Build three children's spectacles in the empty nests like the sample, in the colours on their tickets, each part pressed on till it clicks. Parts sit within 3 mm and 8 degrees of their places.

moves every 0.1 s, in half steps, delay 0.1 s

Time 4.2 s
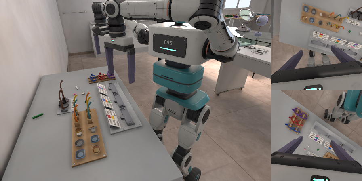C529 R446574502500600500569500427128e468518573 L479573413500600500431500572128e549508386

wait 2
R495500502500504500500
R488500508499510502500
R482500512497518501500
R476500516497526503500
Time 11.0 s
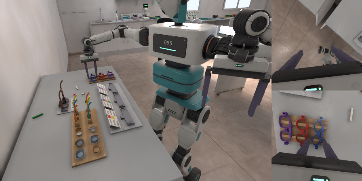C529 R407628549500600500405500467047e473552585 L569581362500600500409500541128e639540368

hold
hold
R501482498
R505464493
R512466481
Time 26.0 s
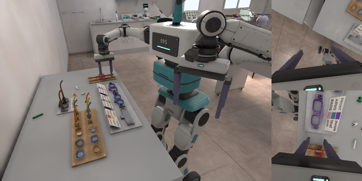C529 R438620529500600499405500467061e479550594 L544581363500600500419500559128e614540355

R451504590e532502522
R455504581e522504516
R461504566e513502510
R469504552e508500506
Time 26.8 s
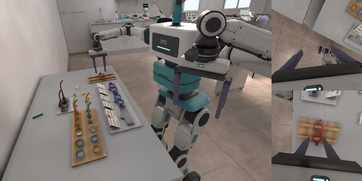C529 R424622554500600500406500467061e485550597 L544581363500600500419500559128e614540355

hold
R501508498
R502520496
R502528496
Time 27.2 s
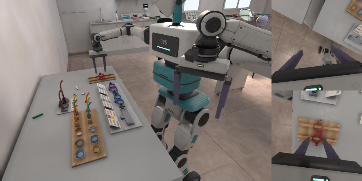C529 R424623554500600500405500467061e485550597 L544581363500600500419500559128e614540355

R501528498
R500520500
R498508499
R500502500
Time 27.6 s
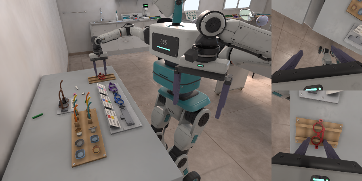C529 R424628553500600500405500467061e484550597 L544581363500600500419500559128e614540355

hold
R500500500500500500490
R500500500
hold
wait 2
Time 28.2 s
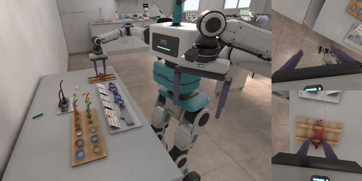C529 R424628553500600500406500467052e484550597 L544581363500600500419500559128e614540355

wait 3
R501482498
R502466494
R506470485
R512484472
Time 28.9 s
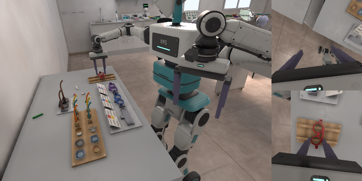C529 R424624553500600500406500467052e485550597 L544581363500600500419500559128e614540355

R524490443
R536492415
R543492401
R543494399
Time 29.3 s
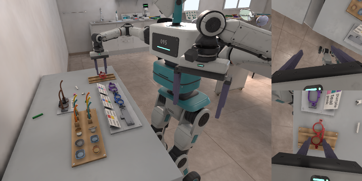C529 R429621541500600500405500467052e481550595 L544581363500600500419500559128e614540355

R543496401
R543498401e444502458
R543498401e440498446 Le502498501
R543498401e439500439
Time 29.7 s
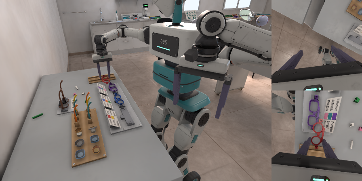C529 R439620518499600500406500467052e470551587 L544581363500600500419500559128e614539355

R543498401e439502430
R543498401e441500420
R543500401
R543500401
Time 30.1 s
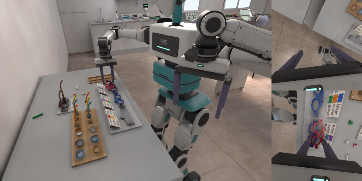C529 R448620496499600501406500467052e456551571 L544581363500600500419500559128e614540355

R543500401
R544502402
R543502401e473502395
R543500401e482496390
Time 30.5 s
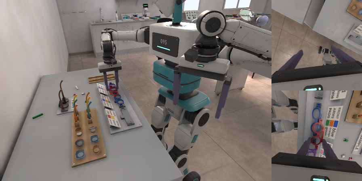C529 R458620474500600501405500467052e446553548 L544581363500600500419500559128e614539355

R543500401
R543502401
R543500401498500499500
R542502403
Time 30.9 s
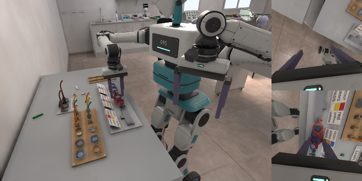C529 R467620452500600501405500467052e443552523 L544581363500600500419500559128e614540355

R539506410
R533508423
R526512439
R519512456
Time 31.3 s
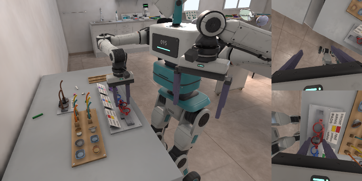C529 R477622430500600501405500467052e449554498 L544581363500600500419500559128e614540355

R510508476
hold
hold
hold
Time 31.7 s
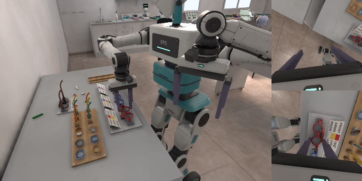C529 R479623426500600500405500467052e451554495 L544581363500600500419500559128e614540355

R498506499
R498512499
R498516499
R500516500
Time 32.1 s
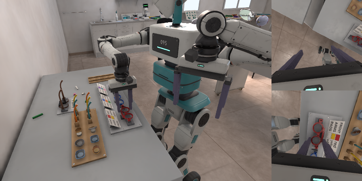C529 R478624426500600500405500467052e451555496 L544581363500600500419500559128e614540355

R500514500500498500500
R500512500
hold
hold
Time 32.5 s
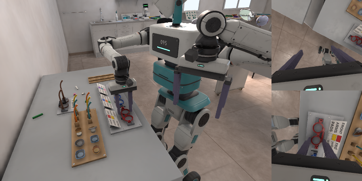C529 R478628426500600500406500467052e451557495 L544581363500600500419500559128e614540355

R499502502500500500509
hold
hold
hold
R500496500
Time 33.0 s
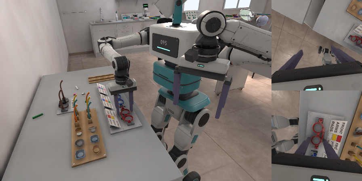C529 R478628426500600500406500467061e451557496 L544581363500600500419500559128e614540355

R495478502
R485460509500500500469
R468462519
R448472530500502500500
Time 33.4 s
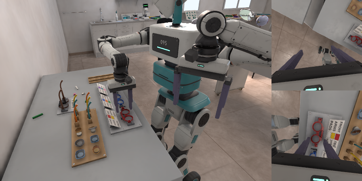C529 R476622427500600500406500467061e449554499 L544581363500600500419500559128e614540355

R430480542500506500500
R415482551500510500500
R406488556500512500500
R405496555500514500500
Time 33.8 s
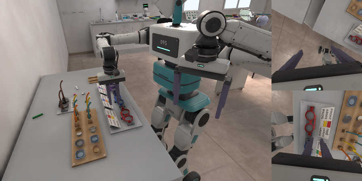C529 R462618436500600499404500471030e445552509 L544581363500600500419500559128e614540355

R406500556500516500500
R406502556502516501500e494492554
R409508555502514501500
R410514553500512500500
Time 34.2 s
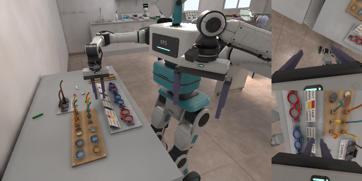C529 R438618450500600500401500483030e443551526 L544581363500600500419500559128e614540355

R420526549500508500500
R432530541501506503500
R445528533
R457520523
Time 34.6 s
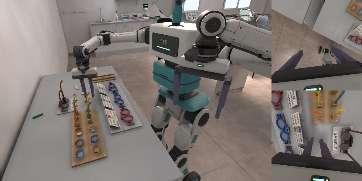C529 R423622459501600500401501489030e443553532 L544581363500600500419500559128e614540355

R479512513500500500500
R494504504
hold
hold
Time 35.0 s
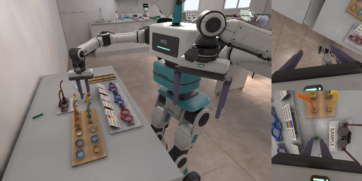C529 R417625462500600500401500489030e443555533 L544581363500600500419500559128e614540355

hold
hold
R503514499
R503526497
R503530499
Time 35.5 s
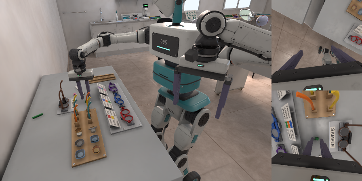C529 R418627462500600500401500489030e443555533 L544581363500600500419500559128e614540355

R500526500
R500516500
hold
hold
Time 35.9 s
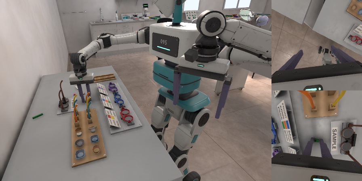C529 R418632462500600500401500489030e444557532 L544581363500600500419500559128e614540355

R500500500500500500470
R500500500
hold
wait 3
R507482499
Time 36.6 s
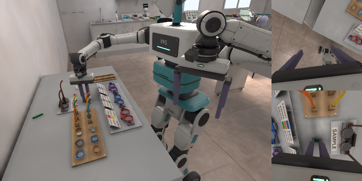C529 R418632462500600500401500489019e443557532 L544581363500600500419500559128e614540355

R516464498
R536452498500498500500
R558450497500494500500
R571452496500492500500
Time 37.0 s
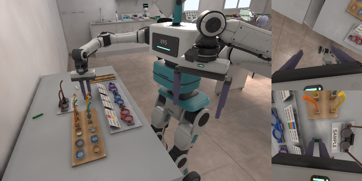C529 R422625461500600500401500489019e443555534 L544581363500600500419500559128e614540355

R578460496501490498500
R587478494501486498500
R596496493501482498500
R599508492501482498500e498496488
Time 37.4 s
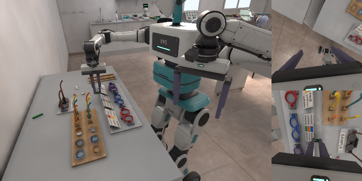C529 R442617460499600499402499479019e443552535 L544581363500600500419500559128e614540355

R595512493501484498500
R583512494501488498500
R569514497501492498500
R546514498
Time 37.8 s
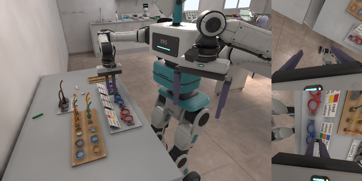C529 R462619459500600500405500468019e443552531 L544581363500600500419500559128e614540355

R529516497
R513510499
R504504500
hold
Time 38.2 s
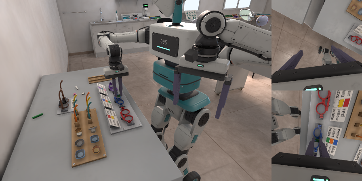C529 R468622458500600500405500467019e443553529 L544581363500600500419500559128e614540355

hold
R499504502500498500500
R499510502
R499514502
R500514500
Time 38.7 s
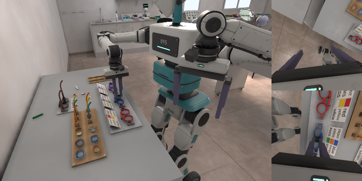C529 R468623459500600500406500466019e443554530 L544581363500600500419500559128e614540355

R500512500
R500510500
R500506500
hold
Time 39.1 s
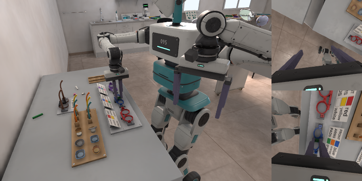C529 R468626459500600500406500467019e443555530 L544581363500600500419500559128e614540355

hold
R500508500
R500514500
R500520500
R499524502
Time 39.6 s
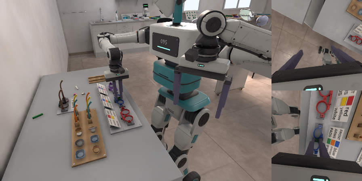C529 R468626459500600500406500467019e443555530 L545581363500600500419500559128e614540355

hold
R499522502
R499510502
R499496502
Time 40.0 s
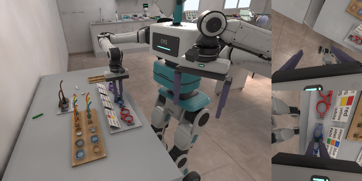C529 R468626459500600500406500467019e443556530 L545581363500600500419500559128e614540355

R500494500
R500494500
hold
hold
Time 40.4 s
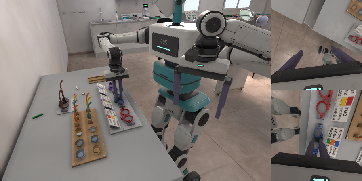C529 R468625459500600500406500467019e443555530 L544581363500600500419500559128e614540355

R500502500
R500506500500500500510
R500506500500500500509
hold
hold
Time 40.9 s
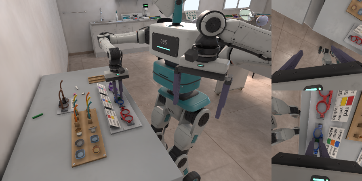C529 R468626459500600500406500467023e443556530 L544581363500600500419500559128e614540355

R500496500
R499482502
R495468502
R489472504
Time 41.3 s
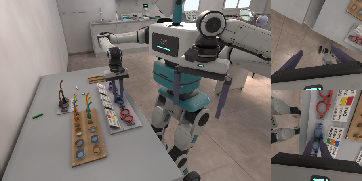C529 R468624459500600500406500467028e443555530 L544581363500600500419500559128e614540355

R480482507
R454486515500510500503
R426488525500524500500
R411490529500540500500
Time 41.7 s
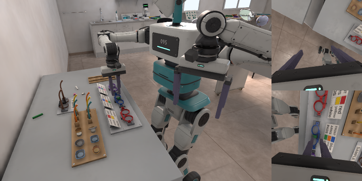C529 R462619461500600500405500470028e443552534 L544581363500600500419500559128e614540355

R411492529500554500500
R418494528502562501500
R424498526502564501500
R426500525501562503500e503492519
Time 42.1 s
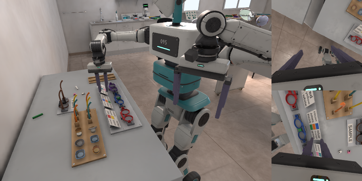C529 R443617467501600500400501508031e444552542 L544581363500600500419500559128e614540355

R429502524501562503500
R431504523499564502500
R431510523500564500500
R427514523500562500500
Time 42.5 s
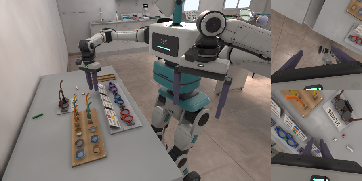C529 R425618473500600500420500559031e445552546 L544581363500600500419500559128e614540355

R424516524501562503500
R420518529501560503500
R416518529502556501500
R419514526500544500500
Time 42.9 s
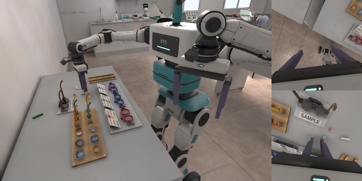C529 R410621478500600500451500587031e445553545 L544581363500600500419500559128e614540355

R431512523499528502500
R446512518501514503500
R460512513
R477508508
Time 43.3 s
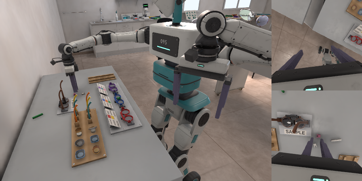C529 R394624484501600500474500597031e444554539 L544581363500600500419500559128e614540355

hold
R498500499
hold
hold
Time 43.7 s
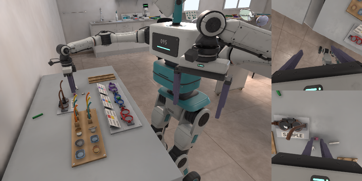C529 R391625485500600500474500596031e444555538 L544581363500600500419500559128e614540355

R503514499499492502500
R503526497499486502500
R502530496
R501526498
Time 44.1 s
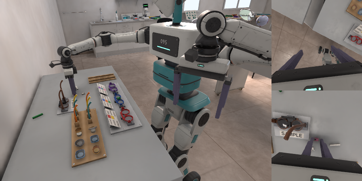C529 R392629484499600500468500595031e444556539 L544581363500600500419500559128e614540355

R500516500
hold
hold
R500500500500500500469
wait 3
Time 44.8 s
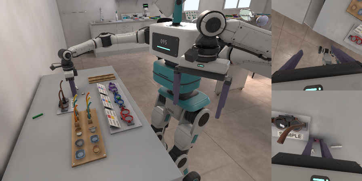C529 R392632484499600500468500595031e444557538 L544581363500600500419500559128e614540355

hold
hold
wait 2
R506484502
R517468505500498500500
